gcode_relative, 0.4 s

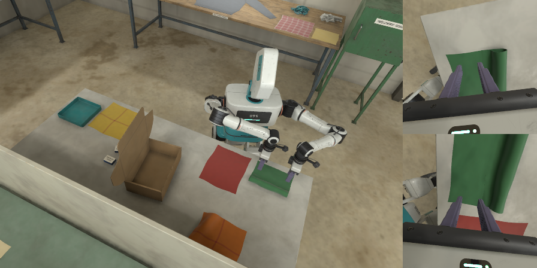R 365 57 57, 0 0 -100, 90 -43 0, 40. L 439 209 57, 0 0 -100, 90 -44 0, 40. Base. Camera 1248 -383 1327, -65 5 -75, 0 100 7

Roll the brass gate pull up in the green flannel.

T1 G91 G1 X-25.6 Y12.4 Z-15.2
T2 G91 G1 X-25.5 Y12.5 Z-15.5
